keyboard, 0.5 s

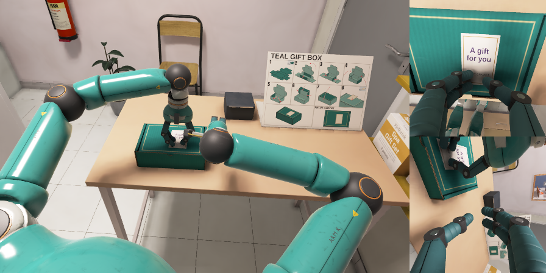R 52 491 576, 6 56 82, 12 -82 55, 13, tips 0 -16 145, 12 14 146, -12 15 147. L -69 575 633, -4 100 0, 100 4 -4, 15, tips 0 17 146, 12 -16 147, -12 -16 147. Base. Camera 667, 2 66 75, 100 -4 0

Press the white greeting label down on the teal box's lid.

L> a37 r46 l4 index 0 -1 0
